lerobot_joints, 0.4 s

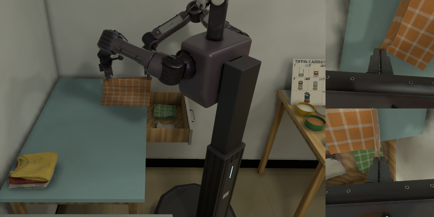R joints 110 1 -127 85 -64 9 -58, 537 -38 993, 21 -17 -96, 74 -62 27, 2. L joints 103 23 -132 67 -34 19 -148, 691 145 993, 32 -26 -91, -84 36 -40, 2. Torso joints 817. Base. Camera -686 975 1868, 60 -56 -57, -66 -75 4
{"right_j1.pos": 109.6, "right_j2.pos": 0.9, "right_j3.pos": -126.8, "right_j4.pos": 84.9, "right_j5.pos": -63.9, "right_j6.pos": 9.0, "right_j7.pos": -57.9, "right_grip.pos": 2, "left_j1.pos": 103.0, "left_j2.pos": 22.8, "left_j3.pos": -131.6, "left_j4.pos": 66.9, "left_j5.pos": -34.0, "left_j6.pos": 19.3, "left_j7.pos": -148.4, "left_grip.pos": 2, "t1.pos": 817.2, "forward.pos": 0.0, "left.pos": 0.0, "turn_left.pos": 0.0}

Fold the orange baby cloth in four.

{"right_j1.pos": 106.3, "right_j2.pos": -6.7, "right_j3.pos": -127.0, "right_j4.pos": 85.6, "right_j5.pos": -66.4, "right_j6.pos": 2.6, "right_j7.pos": -49.5, "right_grip.pos": 0, "left_j1.pos": 101.5, "left_j2.pos": 30.8, "left_j3.pos": -132.5, "left_j4.pos": 75.1, "left_j5.pos": -28.2, "left_j6.pos": 12.9, "left_j7.pos": -150.8, "left_grip.pos": 0, "t1.pos": 817.2, "forward.pos": 0.0, "left.pos": 0.0, "turn_left.pos": 0.0}
